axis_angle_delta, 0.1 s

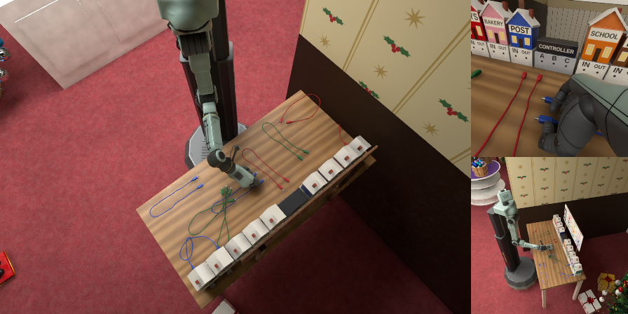R 421 223 5, -27 41 -87, 81 59 2, 10, tips 22 36 129, 24 77 130, 8 53 89, -13 49 80. Base. Camera 920 181 1485, -38 -3 -92, 1 100 -4

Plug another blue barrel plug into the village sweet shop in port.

position: -0.2 0.0 -0.5; rotation: -0.58 0.80 0.16 1.0; gripper: 1.0; thumb: 0.0 0.1 0.0; index: -0.1 0.0 0.1; middle: 0.0 0.0 -0.1; ring: 0.0 0.0 -0.1
base: 0.0 0.0 0.0
